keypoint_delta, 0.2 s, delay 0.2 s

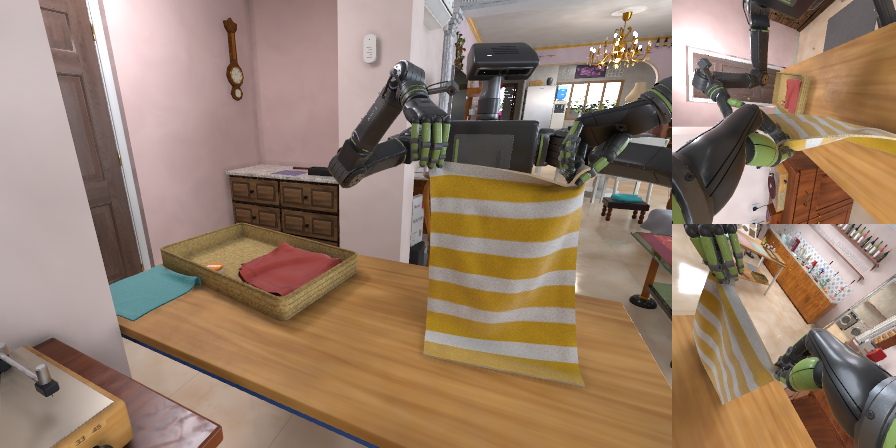R 204 90 693, 4 98 -18, 16 -19 -97, 0, tips 15 41 124, 22 52 126, 5 49 125, -12 47 121, -28 49 109. L 422 105 583, -53 81 -24, 48 5 -87, 0, tips 14 -39 126, 21 -50 126, 8 -50 127, -13 -47 122, -27 -49 110. Base. Camera 1295, 0 31 95, 100 1 0

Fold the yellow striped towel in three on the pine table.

R508526520505500508509501509t503531484i497480490m501491496r500500500l500501500 L507520520511508504511508504t505464483i498520491m497511494r500499500l500500500 B500500500
